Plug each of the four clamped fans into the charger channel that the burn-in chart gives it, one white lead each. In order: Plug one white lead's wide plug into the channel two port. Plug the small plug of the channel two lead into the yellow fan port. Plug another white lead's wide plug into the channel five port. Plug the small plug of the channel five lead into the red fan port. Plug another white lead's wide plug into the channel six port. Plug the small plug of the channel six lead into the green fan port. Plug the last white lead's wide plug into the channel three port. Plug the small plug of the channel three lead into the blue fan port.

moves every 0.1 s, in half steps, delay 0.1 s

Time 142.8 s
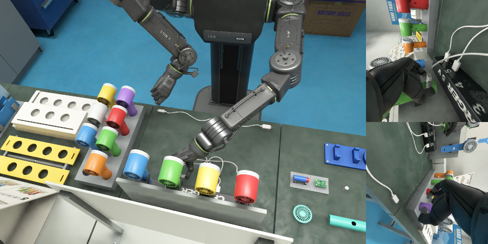C557 R452702409437577515476499403013t514521591i514558592m506537562r492533556l482533550e439611447 L473699324480569430597502474002t517472590i515451592m505462553r491463547l482464542e560659394

Lt502476484
hold
hold
L502502493
L503502490503498500500
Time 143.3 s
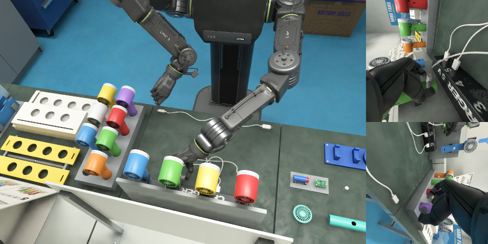C557 R452702409438577515476499403013t514521591i514558592m506537562r492533556l482533550e439611447 L473699324480569430596501473002t517472590i515451592m505462553r491463547l482464542e559660394

L502502489
L503502488504498499500
hold
hold
hold
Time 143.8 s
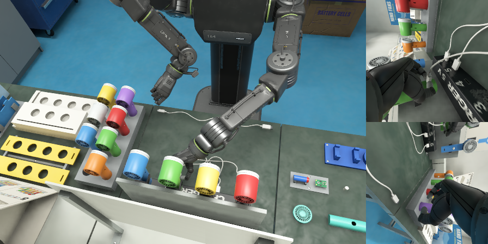C557 R452702409438577515476499403013t514521591i514558592m506537562r492533556l482533550e439611447 L473699324481570431596500474003t517472590i515451592m505462553r491463547l482464542e558660395

hold
L502502493t500486493i503513493
L502500496t499500500i500501500
L502500499t500501500i500499500
L503500500t500502500i500498500e501492502
L504500502t500502500i500497500e500492500
L505500506t500503500i500497500
